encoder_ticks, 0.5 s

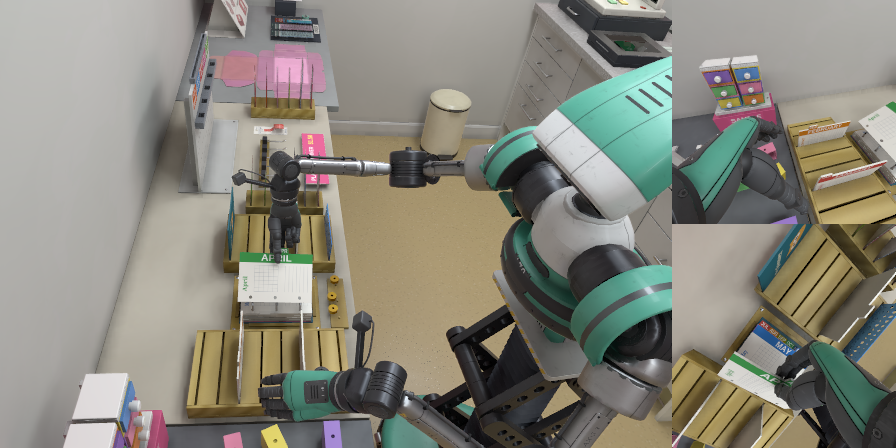R joints 53 42 -35 77 68 -100 114, 553 -255 111, 6 77 -63, -7 -63 -78, 0, tips 15 39 124, 24 52 125, 6 54 125, -10 43 56, -22 42 51. L joints 31 24 -14 107 44 -77 37, 547 114 171, 0 -56 -83, -100 0 -1, 96, tips 15 12 123, 21 -106 124, 4 -106 125, -13 -107 122, -28 -104 102. Torso joints 301. Base. Camera 640 632 1001, -18 -73 -65, -98 16 9
2650,2527,1653,2929,2826,909,3347,0,15,39,124,24,52,125,6,54,125,-10,43,56,-22,42,51,2398,2321,1892,3270,2549,1166,2472,96,15,12,123,21,-106,124,4,-106,125,-13,-107,122,-28,-104,102,301,0,0,2048

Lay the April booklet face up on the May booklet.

2614,2518,1643,2875,2809,955,3305,0,18,55,118,22,44,121,5,46,121,-10,43,56,-22,42,51,2398,2321,1892,3270,2549,1167,2472,96,15,12,123,21,-106,124,4,-106,125,-13,-107,122,-28,-104,102,301,0,0,2048
